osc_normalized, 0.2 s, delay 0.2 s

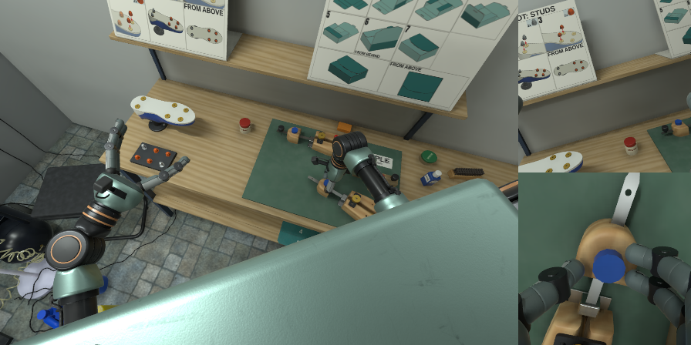R 391 -377 71, 0 0 -100, 82 -57 0, 31, tips 0 -25 145, 12 24 146, -12 24 146. L 467 99 428, 71 -70 10, -65 -70 -31, 126, tips 0 75 145, 12 -74 147, -12 -74 147. Base. Camera 113 -22 863, 44 -15 -88, -33 -95 0

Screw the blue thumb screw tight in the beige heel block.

[0.002, -0.010, 0.000, 0.001, 0.001, 0.680, 0.50, 0.000, 0.000, 0.000, 0.000, 0.000, 0.000, 0.000, 0.000, 0.000, 0.000, 0.000, 0.000, 0.000, 0.000, 0.000, -1.00, 0.000, 0.000, 0.000, 0.000, 0.000, 0.000, 0.000, 0.000, 0.000, 0.000, 0.000, 0.000]
